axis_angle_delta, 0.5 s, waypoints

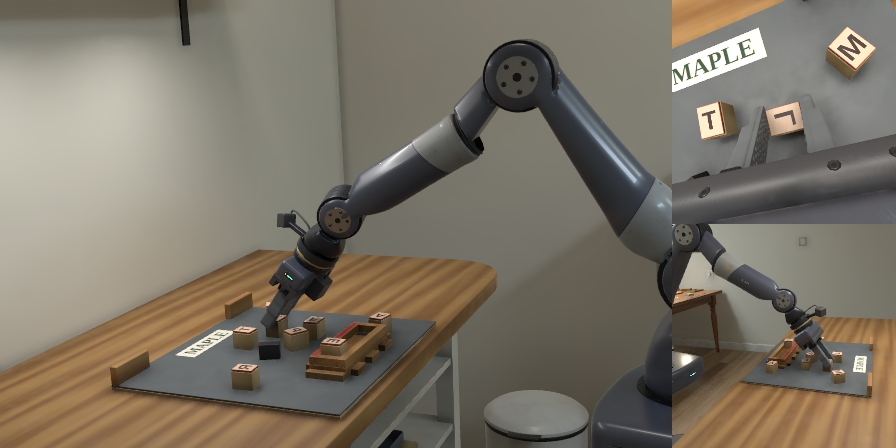R 687 158 40, 59 8 -80, 12 -99 -1, 31. Camera -229 1290 485, 56 -81 -20, -83 -56 -5

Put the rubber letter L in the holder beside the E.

position: -0.1 0.0 3.5; rotation: -0.12 0.20 -0.97 0.5; gripper: 2.0
